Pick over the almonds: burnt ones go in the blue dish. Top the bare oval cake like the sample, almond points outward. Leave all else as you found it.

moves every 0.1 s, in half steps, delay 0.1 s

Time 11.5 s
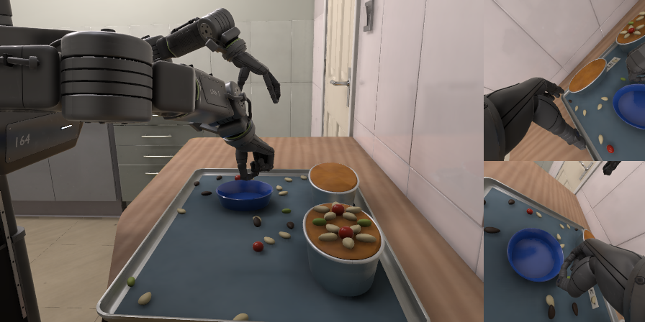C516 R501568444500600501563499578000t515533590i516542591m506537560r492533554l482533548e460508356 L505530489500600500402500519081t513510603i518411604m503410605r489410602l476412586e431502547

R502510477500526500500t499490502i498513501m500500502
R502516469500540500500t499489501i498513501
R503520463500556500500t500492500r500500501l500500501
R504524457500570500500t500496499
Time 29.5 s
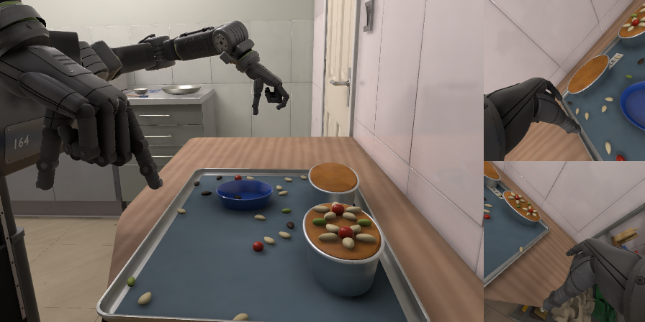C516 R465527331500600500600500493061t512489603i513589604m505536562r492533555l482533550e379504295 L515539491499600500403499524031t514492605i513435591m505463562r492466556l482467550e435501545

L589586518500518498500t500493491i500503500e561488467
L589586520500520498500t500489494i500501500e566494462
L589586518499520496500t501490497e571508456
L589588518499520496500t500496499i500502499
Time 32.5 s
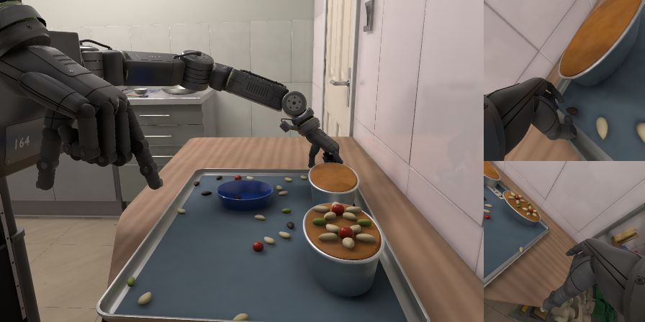C516 R465527331500600500600500493061t512489603i513589604m505536562r492533555l482533550e379505295 L552582498500600500414500552016t514480590i514441591m505463562r492467555l482467550e464514524

L498514498
L498512500
L498514500
L498514500
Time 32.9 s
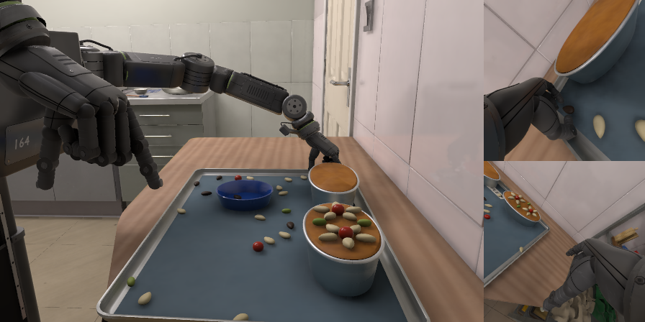C516 R465527331500600500600500493061t512489603i513589604m505536562r492533555l482533550e379505295 L552584498500600500415500553016t514480590i514441591m505463562r492467555l482467550e464515524

L498514500
L498512500
L496514501
L496514501
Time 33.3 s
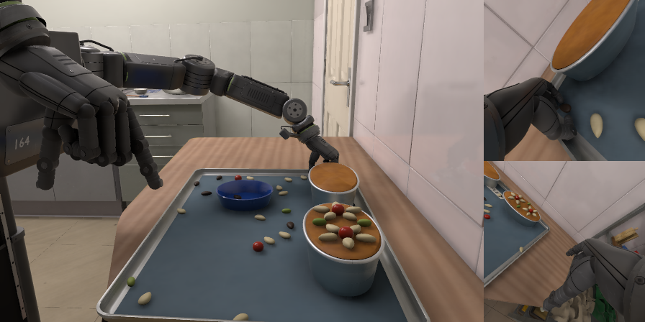C516 R465527331500600500600500493061t512489603i513589604m505536562r492533555l482533550e379505295 L552587498500600500415500553016t514480590i514441591m505463562r492467555l482467550e465517523

L496498501
L498496500i500500502
hold
hold
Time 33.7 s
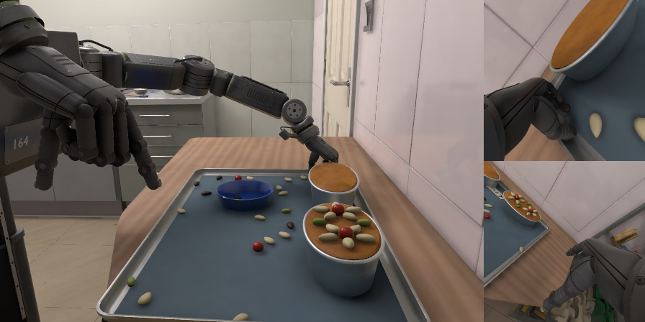C516 R465527331500600500600500493061t512489603i513589604m505536562r492533555l482533550e379505295 L552587498500600500415500552016t514480590i514441591m505463562r492467555l482467550e465517523

hold
Li499498501
Lt501495500i500505500
hold
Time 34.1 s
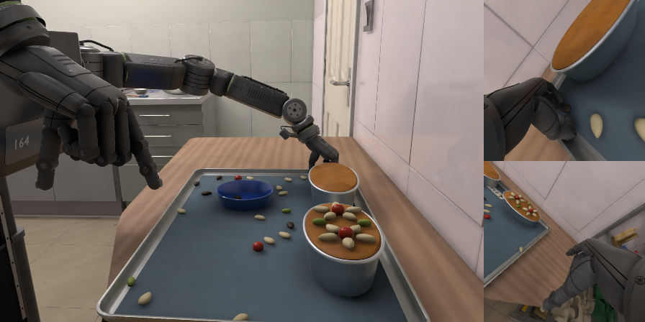C516 R465527331500600500600500493061t512489603i513589604m505536562r492533555l482533550e379505295 L552587498500600500415500553016t514480590i514441592m505463562r492467555l482467550e465517523

L498500500502500500500
Li501505500
L496500501t500499500i501505500
Lt500498500i501505500
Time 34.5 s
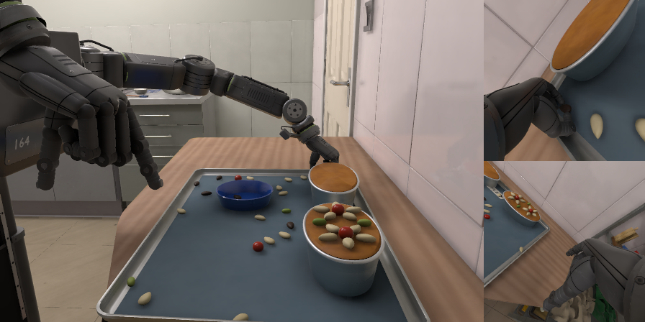C516 R465527331500600500600500493061t512489603i513589604m505536562r492533555l482533550e379505295 L552587498500600500415500553009t515476590i515446592m505463562r492467555l482467550e465517523

Lt500499500i500503500
Lt500499499i500502499m500500499r500500499l500500499
L498494500m500500498r500500498l500500498
L498482500t500497499i500503499m500500497r500500497
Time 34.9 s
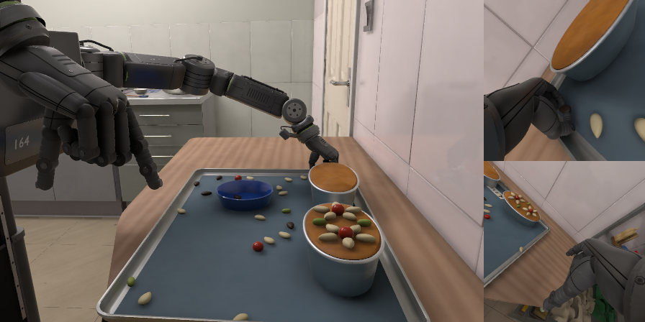C516 R465527331500600500600500493061t512489603i513589604m505536562r492533555l482533550e379505295 L552587498500600501415500553007t514475590i515449592m505463562r492467555l482467550e465517523

L496462499l501500498
L493440497m500500497l501499498
L482422489r500499498
L465408476
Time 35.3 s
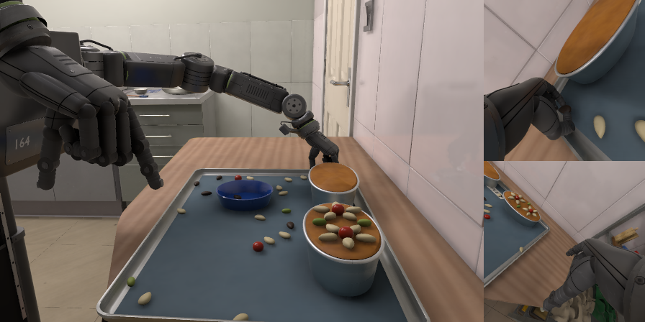C516 R466527331500600500600500493061t512489603i513589604m505536562r492533555l482533550e379505295 L552582498500600501415500552006t514475590i515450592m506463559r492467553l482467547e464514525

L444412459e460446540
L421428443e453448543
L404454430
L394478422
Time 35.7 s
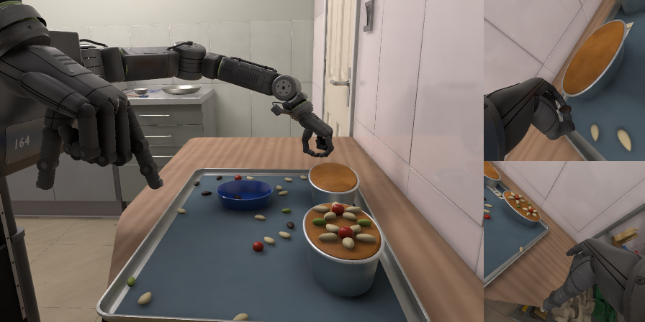C516 R465527331500600500600500493061t512489603i513589604m505536562r492533555l482533550e379505295 L543568491500600501415500552006t514475590i515450592m506463557r492466551l482466547e456504533

L390498418
L390514419
L390524419
L390528418498502500500
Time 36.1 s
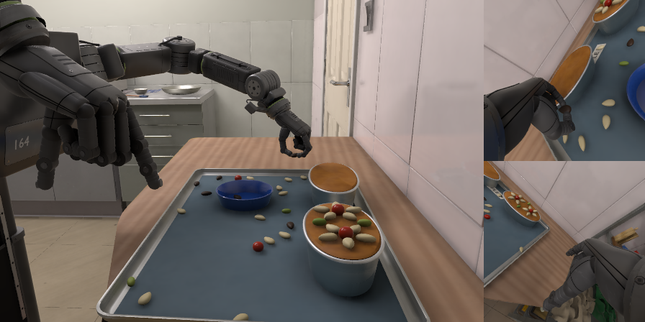C516 R465527331500600500600500493061t512489603i513589604m505536562r492533555l482533550e379505295 L528567480501600501415500552006t514475590i515450592m506463557r492466551l482466547e451503537

L390530419
L390532420
L395530424
L404528430
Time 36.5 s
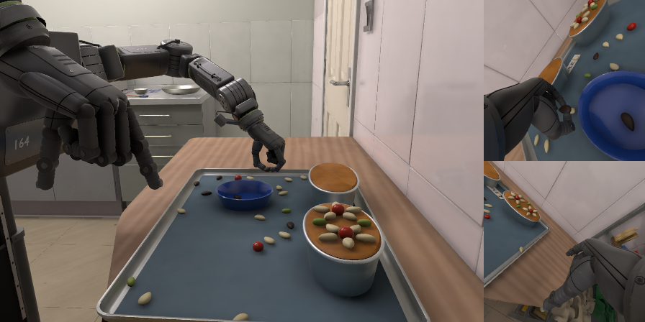C516 R465527331500600500600500493061t512489603i513589604m505536562r492533555l482533550e379505295 L508572465501600501415500553006t514475590i515450592m506463557r492466551l482466547e449506538

L420522441e521508484
L439516456
L460510471
L477506486
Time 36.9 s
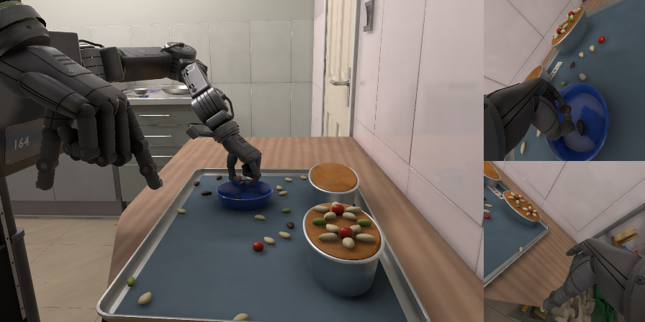C516 R465527331500600500600500493061t512489603i513589604m505536562r492533555l482533550e379505295 L496576457501600501415500553006t514475590i515450592m506463557r492466551l482466547e451508536

hold
hold
hold
hold
hold
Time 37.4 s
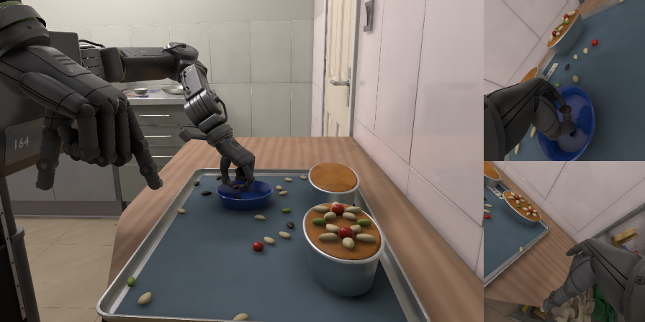C516 R465527331500600500600500493061t512489603i513589604m505536562r492533555l482533550e379505295 L494577455500600500415500553006t514475590i515450592m506463557r492466551l482466547e452508536

L500500502
hold
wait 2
L498516500
L498532500
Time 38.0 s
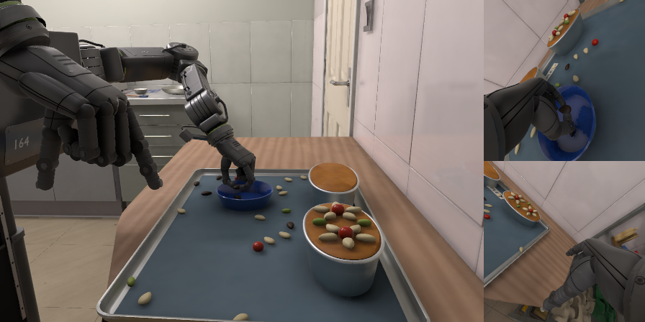C516 R465527331500600500600500493061t512489603i513589604m505536562r492533555l482533550e379505295 L494577455500600500415500553006t514475590i515450592m506463557r492466551l482466547e452508536

L498542500
L496542501
L496534503t500499500i500501500
L498524502t500501500i500499500
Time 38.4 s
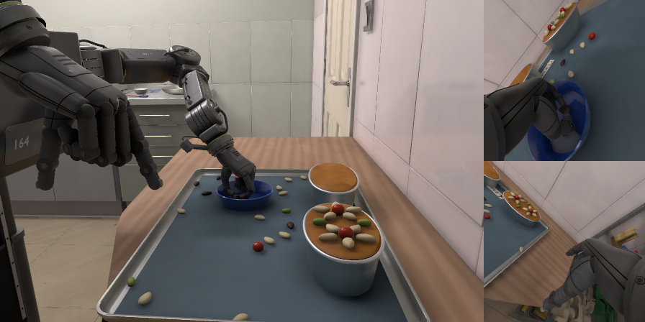C516 R465527331500600500600500493061t512489603i513589604m505536562r492533555l482533550e379505295 L494584455500600500415500553006t514475591i515450592m506463557r492466551l482466547e454511534

L498514500t500502500
L498504500t500502500i500498500
L498490500t500503500i500497500
L498476500500498500500t499504500i499495500
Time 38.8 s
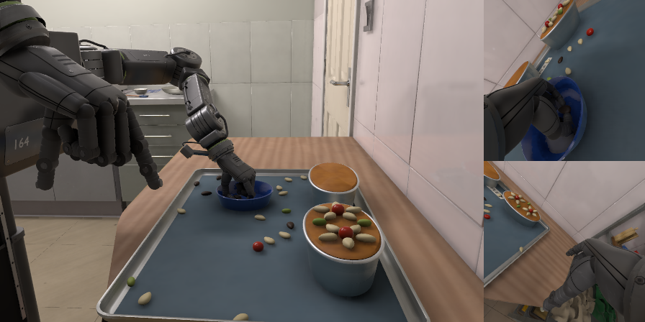C516 R465527331500600500600500493061t512489603i513589604m505536562r492533555l482533550e379505295 L494585455500600500415500553010t514477591i515447592m506463557r492466551l482466547e454512534

L505456493500492500500t500502500i499495500m500500501r500500501l500500501
L515440483500484500500t500499500m500500503r500500502e520474486
L534442461500472500500t500499500m500500504e545474459
L552452442500464500500t500499500r500500502l500500501e571474430
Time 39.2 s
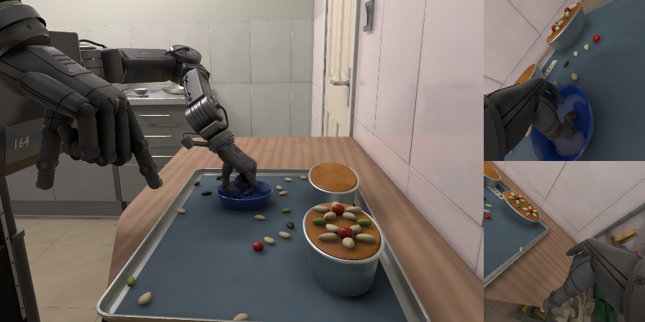C516 R465527331500600500600500493061t512489603i513589604m505536562r492533555l482533550e379505295 L495579453500600500413500549014t514479591i514443592m506463559r492466553l482466547e454510534

L564474427500458500500m500500502l500500501
L569490422500454500500r500500502l500500501
L567504421500452500500l500500501
L567510421500452498500
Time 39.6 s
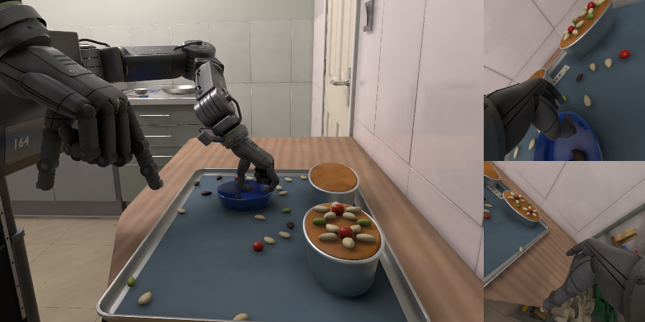C516 R466527331500600500600500493061t512489603i513589604m505536562r492533555l482533550e379504295 L507575440499600501403499523013t514478591i514443592m506463562r492466555l482466549e470507517

L565518423500456498500l500501501e560516383
L560522428500462498500
L547526445500472498500
L532526464500482498500
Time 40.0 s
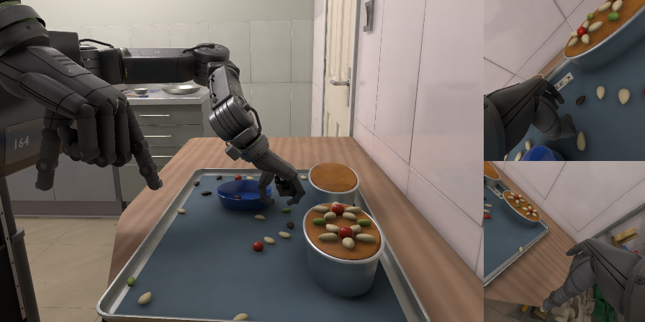C516 R465527330500600500600500493061t512489603i513589604m505536562r492533555l482533550e379505295 L516578429499600500400499503013t514478591i514443592m506463562r492466555l482467550e477509503

L517518483500490498500
L507510495
hold
hold
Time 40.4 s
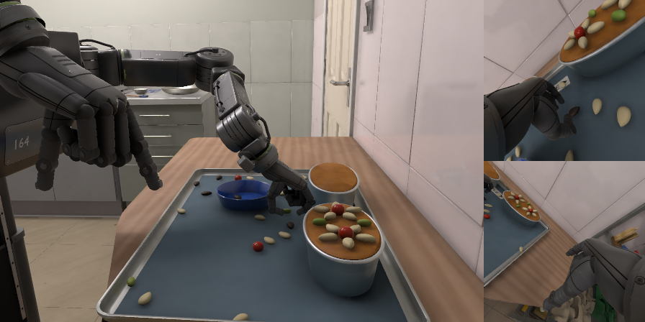C516 R465527331500600500600500493061t512489603i513589604m505536562r492533555l482533550e379505295 L520581426500600500400500496013t514478591i514443592m506463562r492466555l482467550e479512496

hold
L498510502
L496522503500502500500
L496530503
L496532503500504500500t500497500i500503500
